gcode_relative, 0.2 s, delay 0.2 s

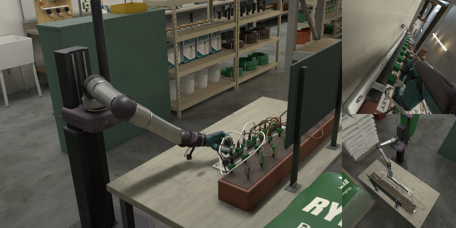R 638 287 68, 96 13 -25, -14 99 1, 9, tips 17 30 106, 18 65 107, 6 43 74, -10 41 64, -21 38 59. Base. Camera 1402 -945 845, -63 68 -38, 75 66 -6

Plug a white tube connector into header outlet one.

G91 G1 X-18.7 Y-2.8 Z9.8 A0.0 B0.0 C0.0 S8.8
M100 (ring) 0.0 -1.1 0.5
